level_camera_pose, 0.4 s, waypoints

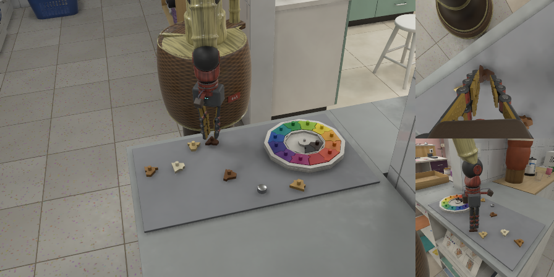R -38 867 1177, 0 100 0, 95 0 -33, 22. Base. Camera 922, -3 60 80, 100 6 0
R490717544500600500595500467022 B500500500

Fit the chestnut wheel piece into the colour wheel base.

R490720544500600500595500467006 B501500500
